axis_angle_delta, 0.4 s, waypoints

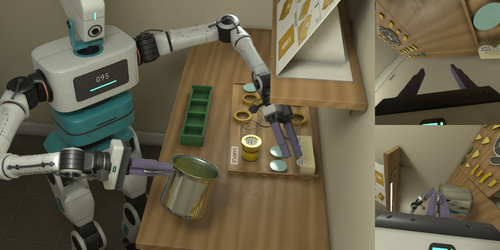R 619 -71 319, 38 87 -32, 5 -36 -93, 6. L 677 380 171, 77 -23 -59, -17 82 -54, 86. Base. Camera 1497 -656 1290, -63 47 -61, 61 80 -1

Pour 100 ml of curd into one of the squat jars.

right position: 1.1 -2.3 -1.1; rotation: -0.59 -0.24 0.77 11.4; gripper: 0.0
left position: -0.1 0.0 0.2; rotation: -0.01 -0.85 0.53 0.3
base: 0.0 0.0 0.0
